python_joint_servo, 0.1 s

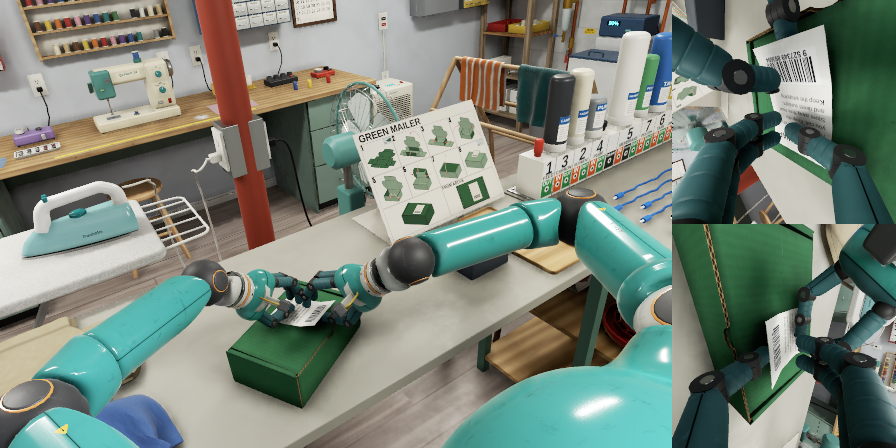R joints 92 60 -66 121 40 -61 62, 578 -42 110, 67 38 -63, 55 32 77, 24, tips 0 -21 146, 12 20 147, -12 20 147. L joints 106 52 -81 83 108 -37 -23, 641 -11 95, 28 -67 -69, -26 64 -73, 3, tips 0 9 144, 12 -11 147, -12 -11 147. Torso joints 397. Base. Camera -50 245 674, 76 -41 -49, -52 -85 -9
right.servo_j([1.611, 1.050, -1.146, 2.105, 0.704, -1.063, 1.087])
right.gripper.move(0.024)
right.move_thumb(0.000, -0.021, 0.146)
right.move_index(0.012, 0.020, 0.147)
right.move_middle(-0.012, 0.020, 0.147)
left.servo_j([1.849, 0.912, -1.407, 1.447, 1.892, -0.639, -0.401])
left.gripper.move(0.003)
left.move_thumb(0.000, 0.009, 0.144)
left.move_index(0.012, -0.011, 0.147)
left.move_middle(-0.012, -0.011, 0.147)
torso.move(0.397)
base.move(0.000, 0.000, 0.000)

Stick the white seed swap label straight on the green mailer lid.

right.servo_j([1.708, 1.017, -1.165, 2.009, 0.943, -1.139, 0.975])
right.gripper.move(0.023)
right.move_thumb(0.000, -0.021, 0.145)
right.move_middle(-0.012, 0.019, 0.146)
left.servo_j([1.827, 0.895, -1.413, 1.427, 1.895, -0.642, -0.421])
left.gripper.move(0.039)
left.move_thumb(0.000, 0.046, 0.151)
left.move_index(0.012, -0.011, 0.146)
left.move_middle(-0.012, -0.011, 0.146)
torso.move(0.396)
